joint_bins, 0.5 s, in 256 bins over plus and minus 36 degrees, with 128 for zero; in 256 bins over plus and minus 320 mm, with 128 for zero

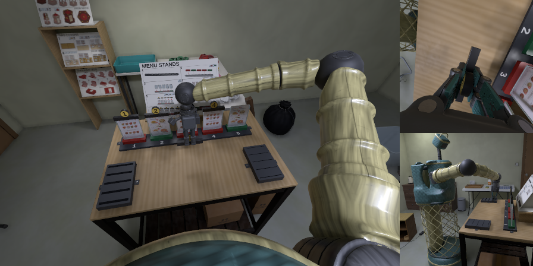R joints 106 45 67 113 103 77 -17, 652 -157 112, -12 2 -99, 98 -17 -12, 15. Torso joints 691. Base. Head -19 44. Camera 128 -28 678, 68 -23 -69, -32 -95 0

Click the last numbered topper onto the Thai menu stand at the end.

135 148 131 86 160 172 68 1 128 128 128 128 128 128
